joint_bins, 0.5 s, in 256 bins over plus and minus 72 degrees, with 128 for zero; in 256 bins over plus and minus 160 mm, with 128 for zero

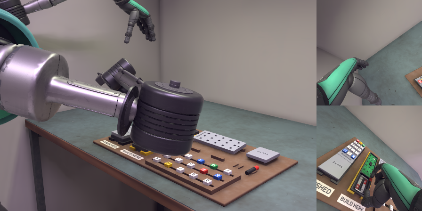R joints 78 56 -76 127 39 -80 73, 496 -140 39, 2 0 -100, 100 -3 2, 24, tips 17 20 107, 16 73 108, 6 44 64, -10 42 58, -22 41 52. L joints 116 24 -80 61 71 -80 37, 701 126 280, 0 0 -100, -100 0 0, 96, tips 15 12 123, 21 -106 124, 4 -106 125, -13 -107 122, -28 -104 102. Torso joints 181. Base. Camera -118 -800 378, 67 69 -26, 71 -70 -1

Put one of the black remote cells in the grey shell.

127 127 127 127 127 130 127 23 128 128 128 128 128 128 128 128 128 128 128 128 128 128 128 128 128 128 128 128 128 128 255 128 128 128 128 128 128 128 128 128 128 128 128 128 128 128 128 128 128 128
